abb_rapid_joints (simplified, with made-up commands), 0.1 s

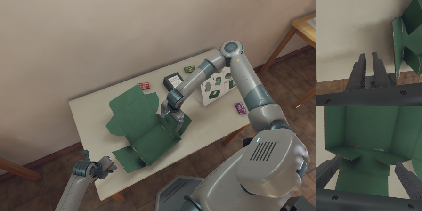R joints 94 31 -116 121 79 -67 -1, 487 -128 126, 1 0 -100, 100 3 1, 122. L joints 47 66 -64 120 81 -70 50, 469 289 97, 1 -35 -94, 2 -94 35, 16. Torso joints 770. Base. Camera 159 279 1149, 38 -35 -85, -62 -78 4
T_ROB_R: MoveAbsJ [94.5,31.5,-116.5,121.1,79.4,-67.3,-0.5], v10, fine, tool0;
T_ROB_R: g_MoveTo 122.4;
T_ROB_L: MoveAbsJ [47.1,65.9,-64.4,120.0,81.3,-69.7,49.6], v10, fine, tool0;
T_ROB_L: g_MoveTo 15.7;
Set_torso [769.9];
Set_base [0.0,0.0,0.0];

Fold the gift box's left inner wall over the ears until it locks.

T_ROB_R: MoveAbsJ [94.2,31.5,-116.6,121.0,78.9,-67.1,-0.7], v30, fine, tool0;
T_ROB_L: MoveAbsJ [47.0,66.0,-64.5,120.0,81.1,-69.5,49.6], v20, fine, tool0;
Set_base [0.0,0.1,0.0];
